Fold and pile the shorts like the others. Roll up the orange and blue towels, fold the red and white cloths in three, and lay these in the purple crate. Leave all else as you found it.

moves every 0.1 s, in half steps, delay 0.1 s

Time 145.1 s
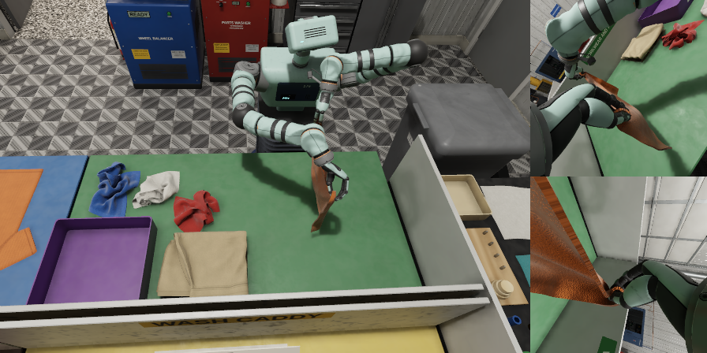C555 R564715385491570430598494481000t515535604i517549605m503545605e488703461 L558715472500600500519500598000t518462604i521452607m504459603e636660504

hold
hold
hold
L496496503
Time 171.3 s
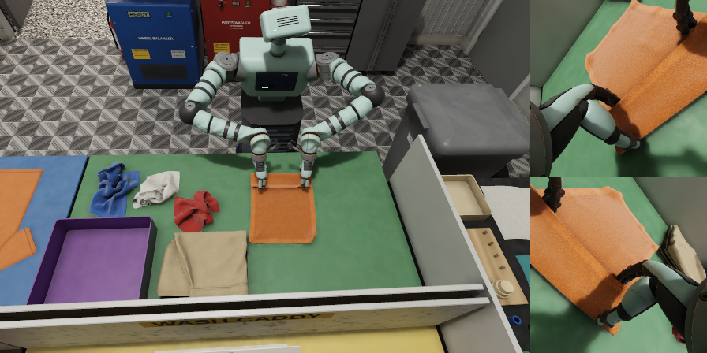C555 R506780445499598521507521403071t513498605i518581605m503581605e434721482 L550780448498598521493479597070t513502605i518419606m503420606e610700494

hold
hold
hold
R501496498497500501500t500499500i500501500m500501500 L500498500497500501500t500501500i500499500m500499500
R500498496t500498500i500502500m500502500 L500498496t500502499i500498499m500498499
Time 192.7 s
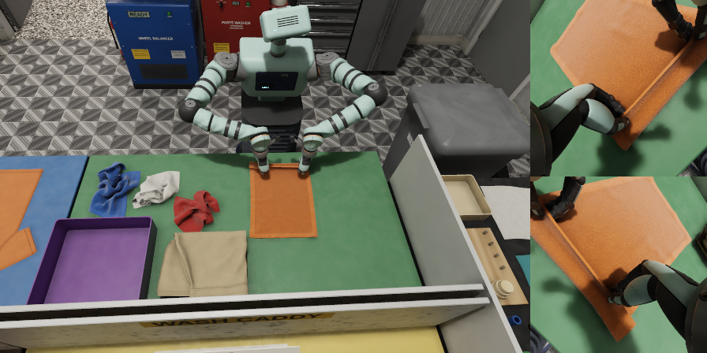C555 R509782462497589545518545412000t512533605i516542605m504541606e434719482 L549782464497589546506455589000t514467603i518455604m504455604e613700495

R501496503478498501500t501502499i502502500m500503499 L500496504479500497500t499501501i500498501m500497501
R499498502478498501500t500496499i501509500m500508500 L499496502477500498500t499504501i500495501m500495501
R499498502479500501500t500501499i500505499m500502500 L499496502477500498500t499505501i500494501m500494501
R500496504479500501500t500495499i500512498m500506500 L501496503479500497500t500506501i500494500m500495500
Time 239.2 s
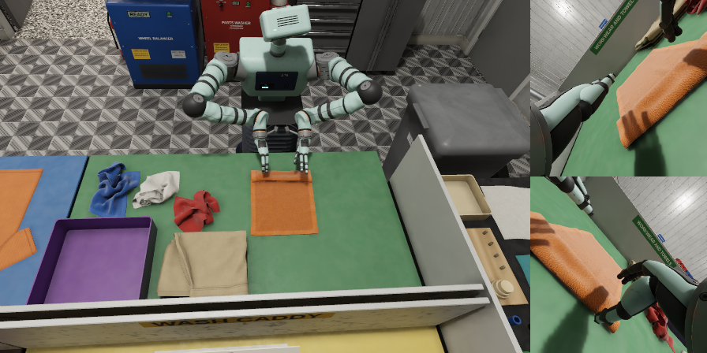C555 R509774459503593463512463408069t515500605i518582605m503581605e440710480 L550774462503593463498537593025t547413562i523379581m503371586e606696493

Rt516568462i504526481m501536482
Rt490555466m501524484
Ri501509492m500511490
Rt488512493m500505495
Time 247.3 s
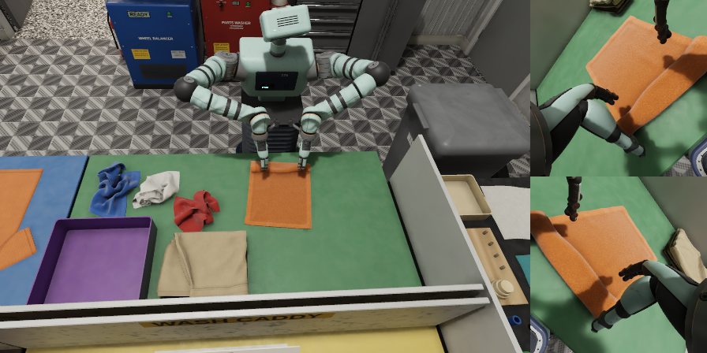C555 R507767463498595531515531406081t514490603i518589604m504590605e434695485 L548766466498595531502469595081t513510603i518410604m503410606e610681501

R502506501498500499500t500501500i500496501m500499500 L497506496499508502500t499496501i500501500
R504514500496500498500t500506502i500491502m500497500 L494514493501516503500t499491502i500504501m500502500
R508518497497502496500t500504501i500494501 L494516490501518503500t500495501i500502501
R508518497497502496500t500505501i500495500m500494500 L494514490501518503500t500495500i500506501m500505500
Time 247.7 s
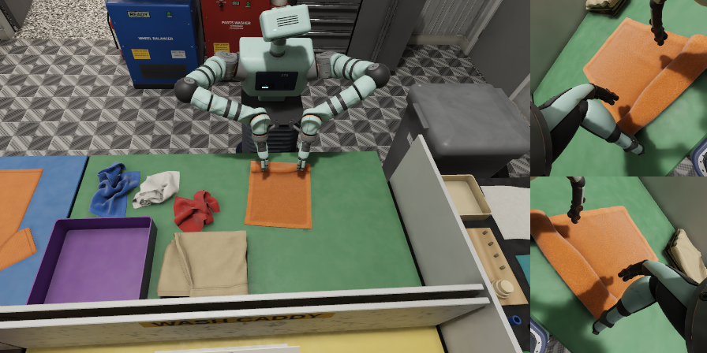C555 R508768463499596530515529406081t513491604i518585605m504588605e434697485 L547768465499595531508469595081t513507604i518412605m503411606e610683500

R507516499t500505500i500497500m500494500 L493514492500518504500i500507501
R506516501496500498500t500505500i500496500m500494500 L494514493501518503500t500496500i500505500m500504500
R503514499499500497500t500504500m500494500 L497514496504510502500i500503500m500504500
R499510497504500497500t500501500m500499500 L499510497506502501500t500497500i500503500m500504500
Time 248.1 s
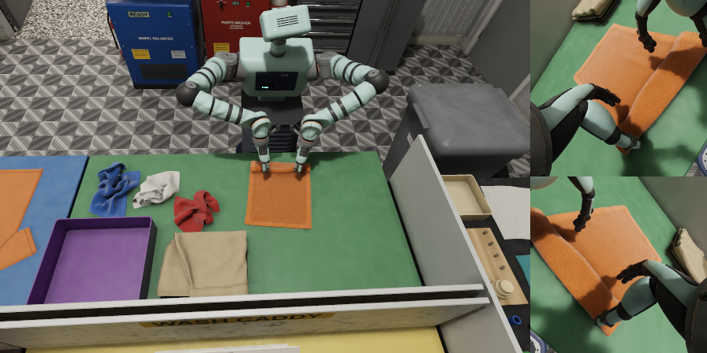C555 R509773462501596528515527405070t513498605i518579605m504582605e435700483 L546772463502595532522468592071t513501605i518420606m503415605e611688498

R499508497506500501500t500506500i500495500m500498500 L499510497508500502500i500504500m500504500
R499510497506500501500t500504500i500497500m500495500 L499510497507500499500t500497500i500504500m500505500
R501510498507500499500t500504500i500498500 L500510500507500499500m500505500
R499508497507502499500t500503500i500497500m500498500 L500508500509500500500t500496500i500503500m500505500
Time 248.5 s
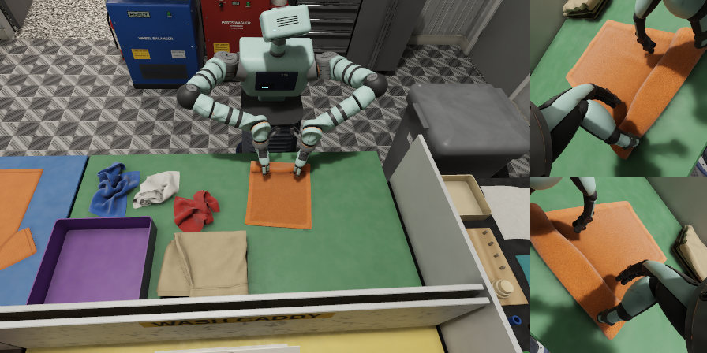C555 R509776461501595532515531406061t513503605i518575605m504577605e435702483 L546775462502593537523463590063t513498605i518424606m503421605e610691496

R499508497507500499500t500501500i500498500m499498500 L499508497509500500500t500499500i500499500m500500499
R501510498507500499500t500501500i500498500 L499510497509500500500t500495500i500502500m500501500
R501510498507500499500t500506500i500496500m500497500 L499510497511500501500t500498500i500501500m500502500
R499508497507500499500t500504500m500496500 L501508498509500500500i500500499m500501500
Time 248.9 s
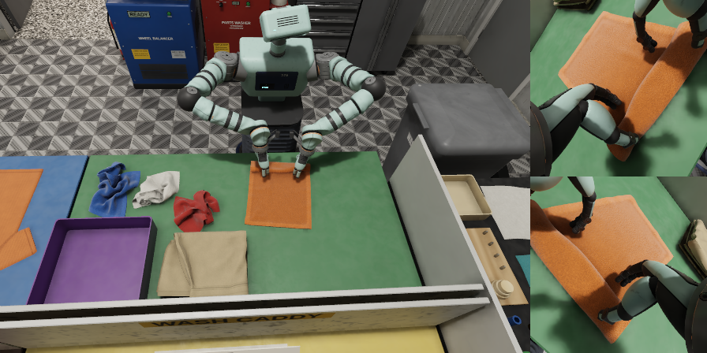C555 R510778461502593537515536408056t513505605i518573605m503574605e436704482 L546778461502590544523457587058t513495605i518425606m503424605e609694495

R500504500504500500500t500504500m500496500 L500504500507500499500t500495500i500503500m500503500
R500502504502500501500t500502500i500497500m500498500 L500502504504500500500t500496500i500504500m500505500
R499500506502500501500t500501500m500498500 L499500506504500500500t500496500i500506500m500505500
Rt500501500i500499500m500499500 L500500504t500496500i500505500m500505500
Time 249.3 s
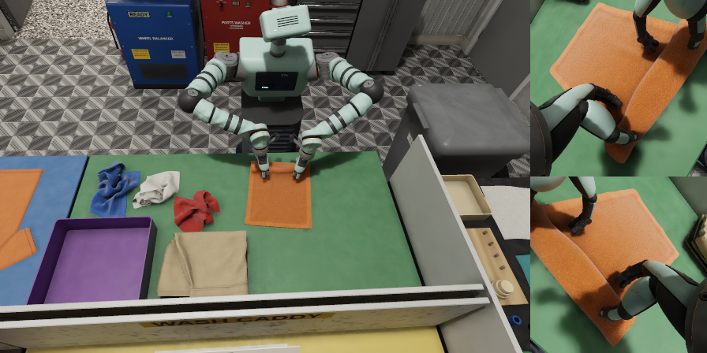C555 R510780460502591541515540410047t513509605i518568605m503570605e436706482 L546779461502587549523452584050t513491605i518428605m503428605e608696494

R498498504502500501500t500506500i500497500m500498500 L500500504503500499500t500496500i500505500m500505500
R500500504503500499500t500504500i500495500m500496500 L500500504504500500500t500496500i500505500m500505500
R500500504503500499500t500504500i500495500m500495500 L501500503506500501500t500496500i500505500m500505500
R500500504504500500500t500504500i500495500m500495500 L500498504506500501500t500498500i500502500m500501500
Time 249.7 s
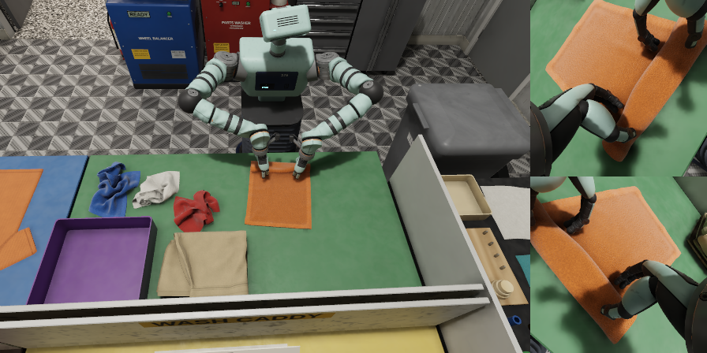C555 R510781461502591542515542410040t513513605i518565605m503568605e436706482 L546780462502585552523449583039t513486605i518435605m504434605e607696493

R499498506504500500500t500504500m500495500 L499498506504500500500t500493499i500504499m500502499
R499498506504500500500t500504500i500496500m500495500 L501498507503500499500t500497500i500504500m500505500
R501498507504500500500t500504500m500495500 L500498509t500497500
R501498507506500501500t500504499i500497500m500499500 L500498509503500499500t500497500i500504500m500504500
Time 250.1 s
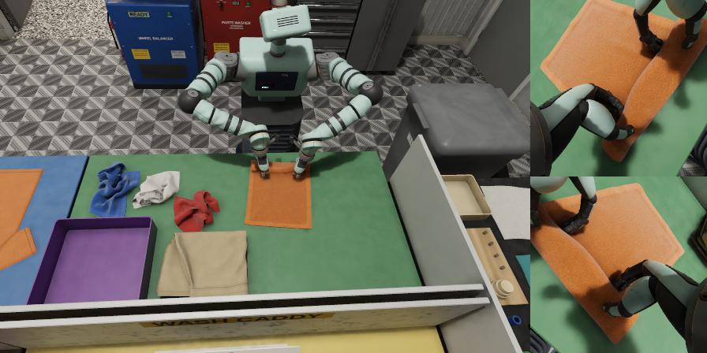C555 R509781462502589545515545412031t513517605i518560605m503561605e436707482 L546780463502583555523446581030t513481604i518440605m504438605e607697493

R499498506507500499500t499502500m500499500 L500498509t500499500i500501500m499500500
R499498506507500499500t500502500 L500500509503500499500t500495499i500503500m500501500
R501496507507500499500t500505499i500497499m500498499 L500500509504500500500t500497500i500503500m500504500
R500496509509500500500t500504500i500496500m500496500 L500498509i500502500m500501500
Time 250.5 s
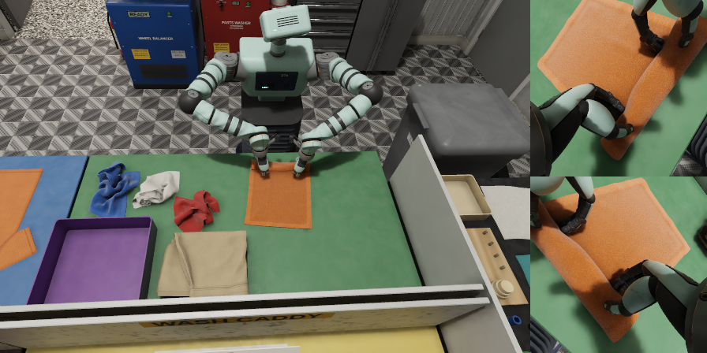C555 R509781463502587550515549414025t513521605i518557605m503559605e436707482 L546781464503582557523444580025t513479604i517442605m503441605e607697493

R499498506511500501500t500504500m500496500 L501498507504500500500t500494499i500504499m500502499
R501498507512500499500m500496500 L501498507t500490497i500507498m500503499
R500498509m500499500 L500498509m500504499
R500496513t500506499i500496499m500499500 L501496512
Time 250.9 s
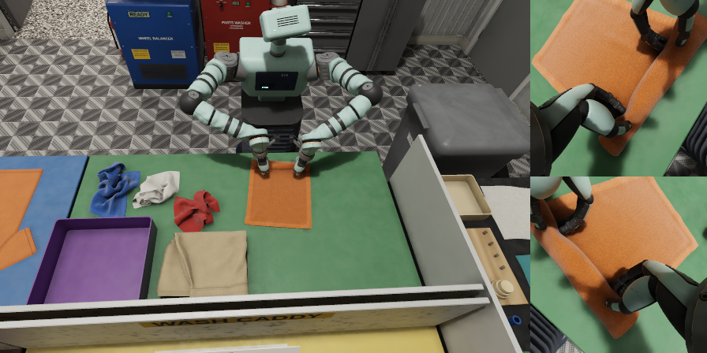C555 R510781464503582557515556418016t513525604i518553605m503555605e437708481 L546781466503581559523442578014t513472603i517448604m503444604e607698493

R499496515t499500500i500499500m500501501 L501496512m500502500
R500496513t500504499i500497499m500499500 L500496509t500498500i500502500
R501496512t500507498i500495499m500497499 L500496509t500498500
R500496513t501506498i500496499 L500498509498500499500t500497500i500503500m500501500
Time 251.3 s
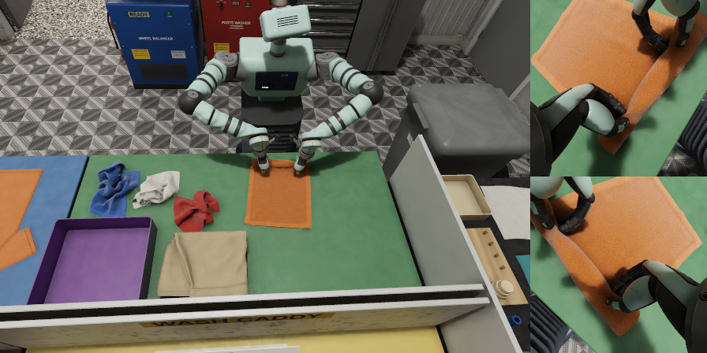C555 R510781467503582557516556419012t513528604i518551605m503554605e436708482 L546781467503581559523442578007t513468602i518450604m503447604e608697493

R500498513t500503500 L500498509m500502500
R500498513t500499500i500501500 L500496509t500497499i500503499
R499496515t500498501m500500501 L500496509499500502500t500498500m500502500
R500496513t500498501i500501501 L499496511497500501500t500500501i500502499m500501500
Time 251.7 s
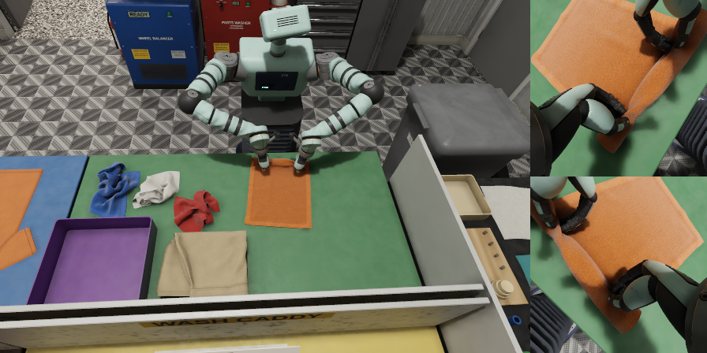C555 R510781469503582557516556419005t513532603i518548604m503552604e436707482 L546781469503581559522442579005t513467602i518451604m503448604e608696494

R500496513t500498501 L501496512t500502501i500501500
R500496513 L502496510i500500501
R500496513m500499500 L500496509t500502501m500500501
R500498513 L500496509
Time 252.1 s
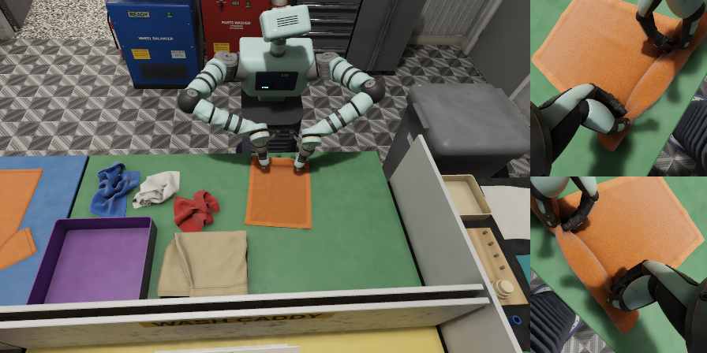C555 R510780472503582557516556419008t513530604i518549605m503552605e435706482 L546780471502582558523443579007t513469603i518451605m503449604e609696494

hold
Lm500501500
hold
hold
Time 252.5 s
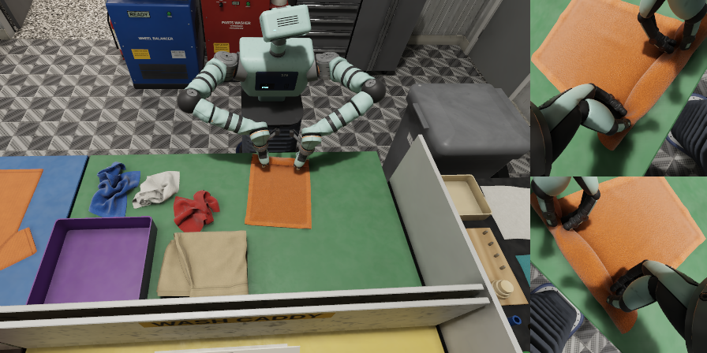C555 R510781473503582557516556419008t513530604i518549605m503551605e435706482 L546780472502582558523443579008t513471604i518451605m503449605e610695495

R500496504504500500500 L498496504503500499500
R500494504509500500500t500499500i500501500m500501500 L500494504509500500500t500501500i500499500
R500494504509500500500t500494500i500505500m500504500 L500494504509500500500t500505500i500495500m500495500
R501494503509500500500t500496500i500504500m500502500 L500494504509500500500t500503500i500496500m500498500
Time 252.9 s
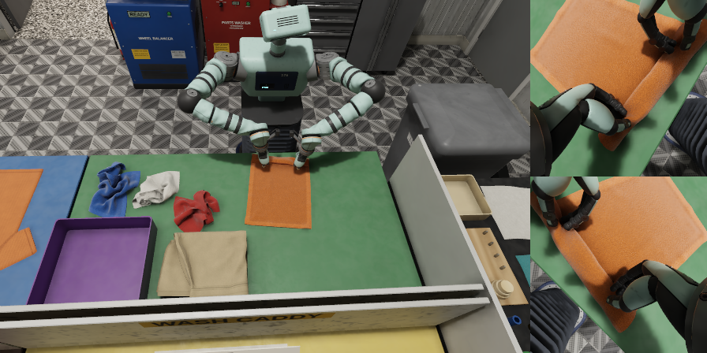C555 R510780474503580561516559421009t513529604i518550605m503551605e436706482 L546780472503579561523440577009t513471604i518450605m503449605e609696494

R498494504509500500500t500492500i500508500m500507500 L500494504507500499500t500508500i500492500m500493500
R500494504507500499500t500497500i500503500m500502500 L500494504506500501500t500503500i500497500m500498500
R500494504504500500500t500493500i500507500m500507500 L500494504506500501500t500507500i500493500m500493500
R500494504t500497500i500503500m500502500 L500496504t500503500i500498500m500498500
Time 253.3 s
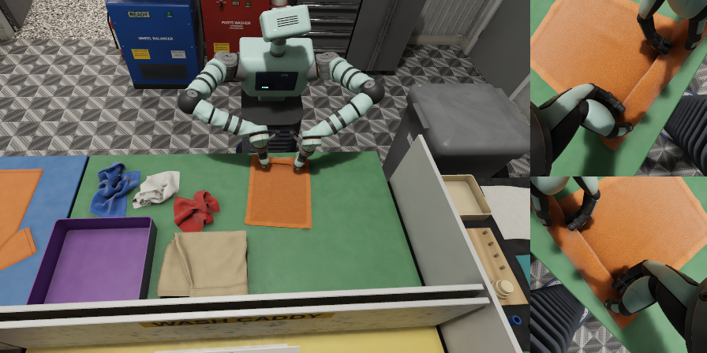C555 R510779474503576565516564425021t513523604i518556605m503557605e436707482 L546779473503576565523436573021t513477604i518444605m503444605e609696494

R499494506496500500500t500493500i500506500m500506500 L499496506494500499500t500507500i500494500m500494500e499492502
R500496509487500500500t500497500i500502500m500502500 L500496509485500499500t500502500i500498500m500498500e502486505
R500498509479500501500t500496500i500504500m500504500 L500496509482500500500t500504500i500496500m500496500e507486508
R500498509479500501500 L500498509479500501500e506488507
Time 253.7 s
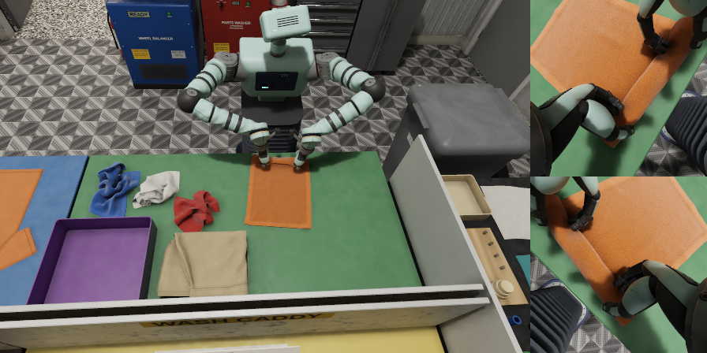C555 R510779475503578562516561422032t513517604i518561605m503561605e435706482 L546779473503579562523439576031t513482604i518439605m503439605e609695495

R499500511475500501500t500496500i500504500m500504500 L502500510473500501500t500505500i500496500m500496500
R501500512471500502500 L501500512471500502500t500503500i500498500m500498500
R502500514471500502500t500495500i500504500m500504500 L500500513471500502500t500505500i500495500m500495500
R500500513471500502500t500497500i500502500 L500502513471500502500t500502500i500498500m500498500
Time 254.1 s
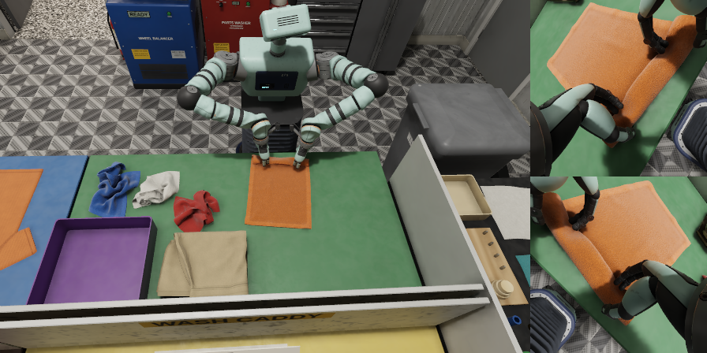C555 R510780477502590543515543411039t513513604i518565605m503565605e436703483 L546780475502590543523458588039t513486604i518435605m503435605e611691497

R499502511472500502500i500502500 L501504512473500501500t500502500i500498500m500498500
R500504509472500502500 L500502509473500501500
R501504507473500501500 L501502507473500501500
R501504507473500501500 L501504507472500502500
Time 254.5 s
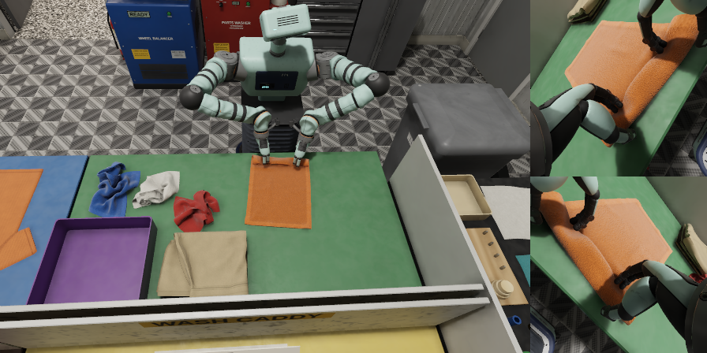C555 R510781478501597523514523404044t513511604i518567605m503567605e438702482 L547781476501597523523477595043t512489604i518433605m503433605e612690498

R499504506472500502500 L499504506472500502500
R499504506472500502500 L499504506473500501500
R501504507473500501500 L499506506473500501500
R499504506475500501500t500501500i500499500 L499506506473500501500t500499500i500501500m500501500
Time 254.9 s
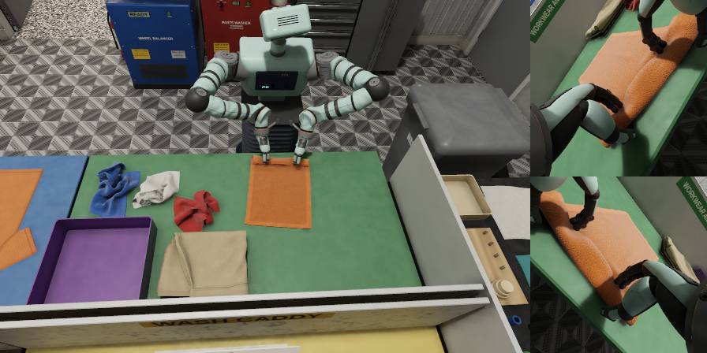C555 R510783478500600502514502401044t513511604i518567605m503568605e443703480 L547782476500600503523497597043t512489604i518433605m503433605e614695497

R500504504477500502500m500499500e533508491 L500504504475500501500
R500502504478500501500t500502500i500498500m500498500 L500504504478500501500i500500501e496524489
R500502504479500501500t500504500i500498500m500499500 L500504504479500501500t500495500i500503500m500501500
R499504502481500502500t500502500m500498500 L499502502481500502500t500498500i500502500m500502500
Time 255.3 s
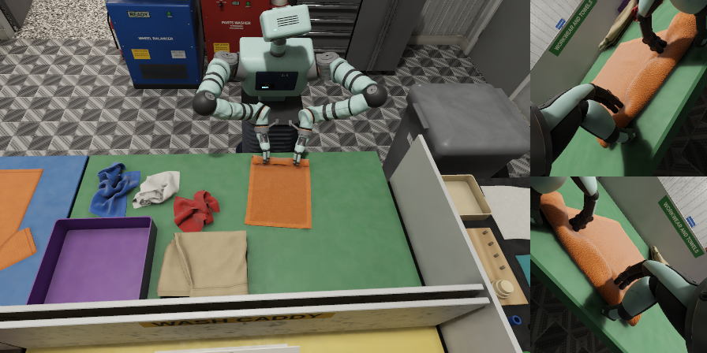C555 R510784478500599487515487402042t513512604i518566605m503567605e450705478 L547784476499599486523513596042t513488604i518434605m503434605e613702495

R500502500486500502500t500502500m500499500 L498502499487500500500t500497500m500501500
R499502497490500502500t501506500i500496500m500498500e499522497 L499504497491500500500t501493499i500504499m500503499
R498502495493500501500t501510499i500493499m500497499e489532499 L500504496492500498500t501489499i500507499m500503499
R498502495494500499500t501507500i500495500m500497500e489528499 L499504493492500498500t501493500i500504500m500503500
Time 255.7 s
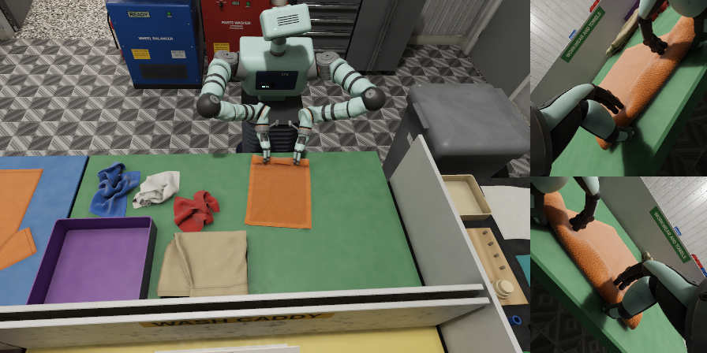C555 R510784478499597475515476404035t513517604i518563605m503565605e453709478 L546784476498597475523525594033t513483604i518438605m503436605e613706494

R497502496491500500500t500508498i500494499m500496499e492528498 L500502496493500501500t501493499i500505500m500504500
R499500497491500500500t500507499i500495499m500496500 L501500498491500500500t501494499i500505499m500504500
R499500497491500500500t500506499i500495499m500496500e496526500 L501500498489500499500t500494499i500506499m500505500
R499498497488500501500i500496500m500496500e493534501 L499500497489500499500
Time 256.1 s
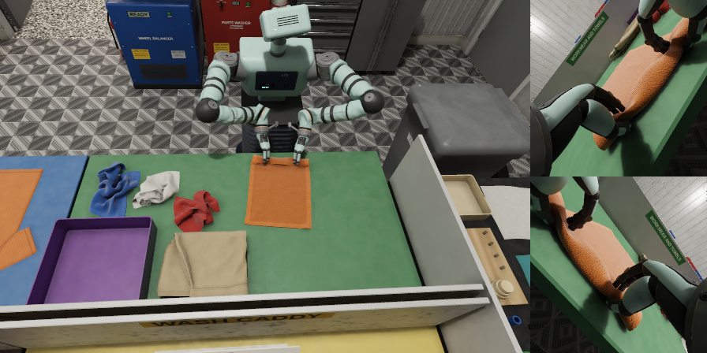C555 R510784476499595470515470406019t513526603i518556604m503560604e452714477 L546784475498595469523530592018t514473603i518444604m503441604e613708493

R498498499487502500500t500504500i500496500m500496500e493540501 L499500497488500501500t500496500i500504500m500504500
R498498499487502500500e492540503 L499498497487500500500t500497499e504526500
R498498499491500500500t500504499i500496499m500497499 L498498499489500499500t500496499i500504499m500503499
R499498497493500501500t500504499m500497499e492518503 L499498497494500499500t500496499i500504499m500503499
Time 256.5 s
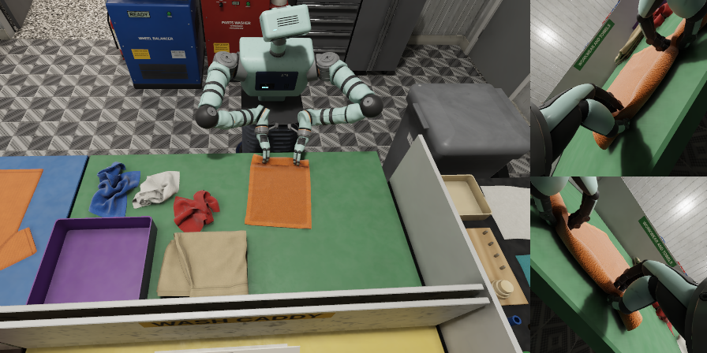C555 R510784475498592461515462409012t514530603i518553604m503556604e450722478 L546784473498592461523539589011t514470602i518448604m503445605e613713493

R499498497493500501500i500496499m500497500e492520503 L501496498496500500500
R500496500493500501500e493518501 L501496498493500501500m500502500
R499496502493500501500t500503499m500498500e492522503 L498498499493500501500i499503500m500502500e505518503
R500496500494500499500t500504499i499496499e491524505 L498498499493500501500t500498500e507522503
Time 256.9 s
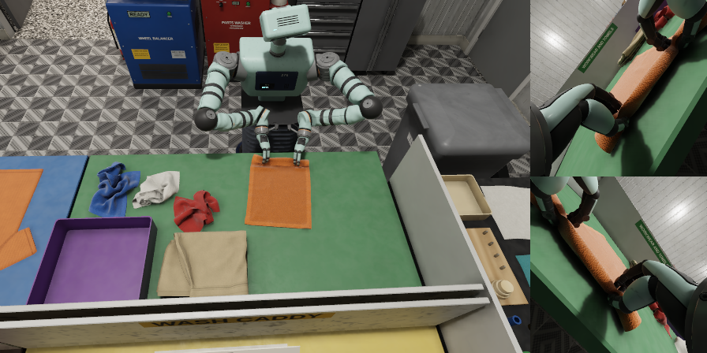C555 R510784474498590457515457411008t514531602i518551604m503553604e449726478 L546784473498590457523543587006t514467602i518450604m503447604e613715493

R500496500496500500500m500498499 L500496500t500497500m500502500e503514504
R499498502 Li500503499m500502500
R498498504m500498500 Lt500496499i500504499m500503500
Lt500496499
